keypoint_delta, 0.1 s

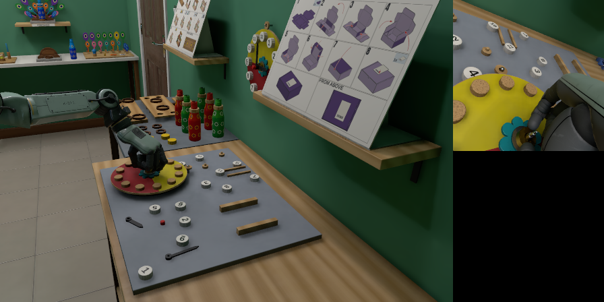R -247 560 1055, 0 100 1, 95 0 -30, 10, tips 21 35 128, 24 76 131, 8 53 84, -13 50 74. Base. Camera 610, 1 42 91, 100 -2 0

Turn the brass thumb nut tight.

R499502503508500503491500491t502502499i501496499m500500500r500500500 B500500500
